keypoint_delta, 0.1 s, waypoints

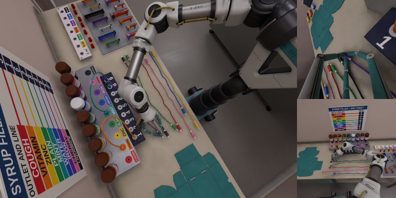R 111 769 16, 46 71 -53, -47 71 53, 10, tips 0 -10 199, 11 4 199, -12 5 199. Base. Camera 784, 6 96 26, 100 -7 0

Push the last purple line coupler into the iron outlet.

R496471506494507506503493496t500511496i482491492m518491492 B500500500
